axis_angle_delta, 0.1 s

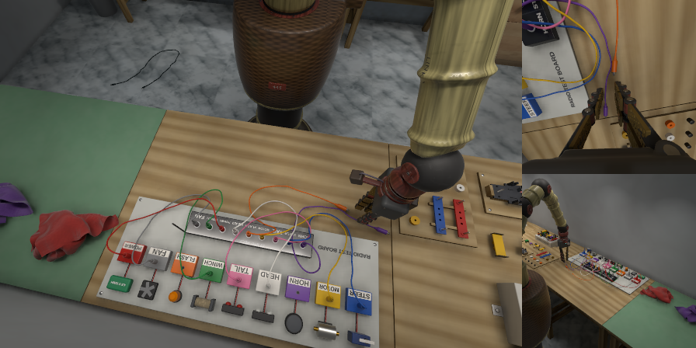R 598 298 55, 0 -1 -100, -98 18 0, 24. Base. Camera 817 70 680, -41 -9 -91, -18 98 -1

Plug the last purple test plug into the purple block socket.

position: 1.5 4.3 0.6; rotation: -0.05 0.04 -1.00 1.7
base: 0.0 0.0 0.0
